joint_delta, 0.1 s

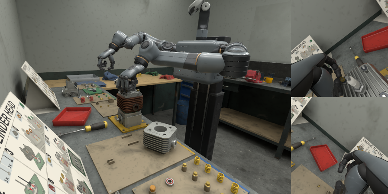R joints 57 108 -55 133 74 -57 58, 529 -327 236, 0 0 -100, 100 -10 0, 9, tips 17 28 107, 26 64 109, 6 43 74, -13 40 67. L joints 74 43 -69 112 47 -85 82, 582 -9 177, 0 1 -100, -100 3 0, 0, tips 16 -42 105, 25 -56 107, 6 -44 67, -13 -42 60. Torso joints 676. Base. Camera 977 583 379, -62 -73 -29, -77 64 4

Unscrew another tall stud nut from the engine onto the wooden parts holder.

R500500500499501500499500t500499500i500500500m500500500r500500499 L484564516507592690205510t501515504i501492501m500500506r500502507 B500500500
